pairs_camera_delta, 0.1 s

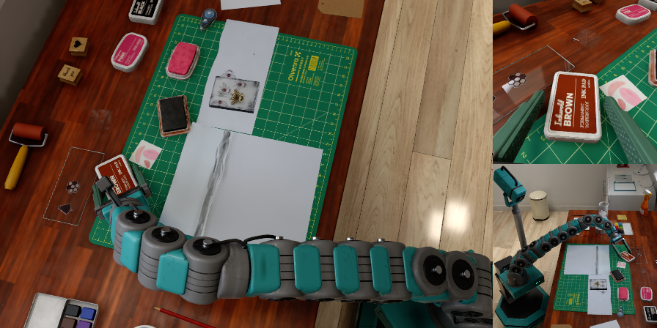R -273 34 1108, -34 -41 84, 88 -45 14, 80. Camera 1794, -4 -39 -92

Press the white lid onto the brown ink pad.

position x=-2 y=-1 z=+5 rotation rx=+0.1 ry=-0.1 rz=+0.0
